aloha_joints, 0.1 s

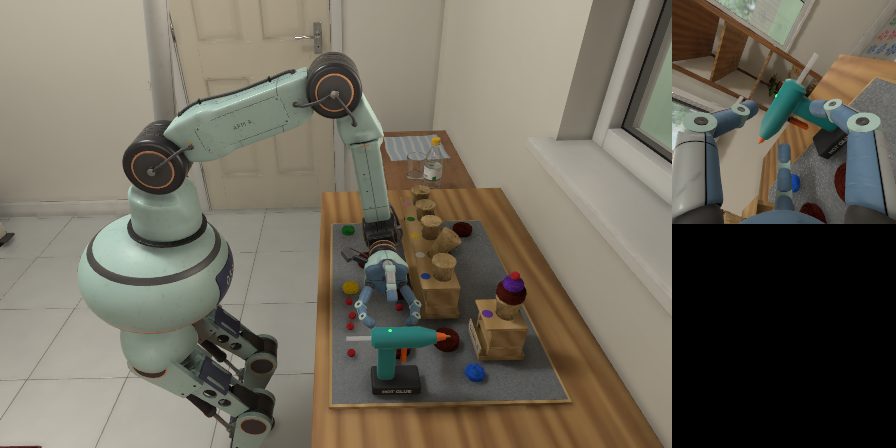R joints 0 55 107 -88 88 -10, 409 -251 889, -3 -100 -4, 0 5 -100, 66, tips 0 -41 146, 36 21 147, -36 21 146. Torso joints 259. Base. Camera 305 -843 1487, 1 83 -56, 100 -3 -3
[0.001, 0.959, 1.864, -1.530, 1.532, -0.173, 0.47, 0.000, -0.041, 0.146, 0.036, 0.021, 0.147, -0.036, 0.021, 0.146, 0.259, 0.000, 0.000, 0.000]

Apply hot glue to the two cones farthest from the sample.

[0.015, 0.964, 1.861, -1.542, 1.527, -0.172, 0.47, 0.000, -0.041, 0.146, 0.036, 0.021, 0.147, -0.035, 0.021, 0.146, 0.259, 0.000, 0.000, 0.000]
